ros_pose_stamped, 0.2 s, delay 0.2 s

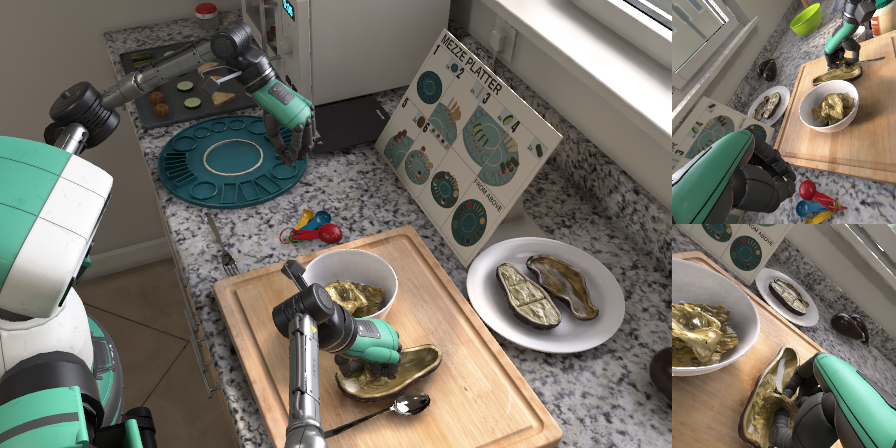R 486 -119 73, -1 0 -100, 100 -2 -1, 0, tips 18 32 107, 19 49 108, 6 43 73, -10 41 65, -21 39 58. L 500 258 210, 1 -1 -100, -65 76 -1, 0, tips 15 -41 124, 21 -51 126, 4 -50 125, -12 -51 122, -28 -53 109. Base. Camera 191 -708 973, 28 68 -67, 92 -38 0
right_pose: {position: {x: 0.4858, y: -0.1190, z: 0.0735}, orientation: {x: -0.714, y: -0.700, z: 0.003, w: 0.002}}
right_gripper: {position: 0.0000}
right_thumb: {thumb_x: 0.0180, thumb_y: 0.0316, thumb_z: 0.1067}
right_index: {index_x: 0.0195, index_y: 0.0493, index_z: 0.1076}
right_middle: {middle_x: 0.0061, middle_y: 0.0432, middle_z: 0.0726}
right_ring: {ring_x: -0.0097, ring_y: 0.0406, ring_z: 0.0648}
right_little: {little_x: -0.0213, little_y: 0.0389, little_z: 0.0583}
left_pose: {position: {x: 0.4999, y: 0.2583, z: 0.2101}, orientation: {x: -0.346, y: 0.938, z: -0.007, w: 0.001}}
left_gripper: {position: 0.0000}
left_thumb: {thumb_x: 0.0148, thumb_y: -0.0412, thumb_z: 0.1242}
left_index: {index_x: 0.0213, index_y: -0.0512, index_z: 0.1256}
left_middle: {middle_x: 0.0042, middle_y: -0.0499, middle_z: 0.1247}
left_ring: {ring_x: -0.0123, ring_y: -0.0510, ring_z: 0.1217}
left_little: {little_x: -0.0279, little_y: -0.0529, little_z: 0.1092}
base: {forward: 0.0000, left: 0.0000, turn_left: 0.000}

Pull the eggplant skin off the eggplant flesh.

right_pose: {position: {x: 0.4880, y: -0.1073, z: 0.1302}, orientation: {x: -0.714, y: -0.700, z: 0.003, w: 0.002}}
right_thumb: {thumb_x: 0.0181, thumb_y: 0.0329, thumb_z: 0.1060}
right_index: {index_x: 0.0202, index_y: 0.0465, index_z: 0.1059}
right_middle: {middle_x: 0.0060, middle_y: 0.0436, middle_z: 0.0727}
right_ring: {ring_x: -0.0097, ring_y: 0.0406, ring_z: 0.0650}
right_little: {little_x: -0.0211, little_y: 0.0394, little_z: 0.0577}
left_pose: {position: {x: 0.4999, y: 0.2584, z: 0.2100}, orientation: {x: -0.346, y: 0.938, z: -0.007, w: 0.001}}
left_thumb: {thumb_x: 0.0156, thumb_y: -0.0451, thumb_z: 0.1232}
left_index: {index_x: 0.0211, index_y: -0.0474, index_z: 0.1243}
left_middle: {middle_x: 0.0043, middle_y: -0.0485, middle_z: 0.1241}
left_ring: {ring_x: -0.0123, ring_y: -0.0512, ring_z: 0.1217}
left_little: {little_x: -0.0278, little_y: -0.0537, little_z: 0.1092}
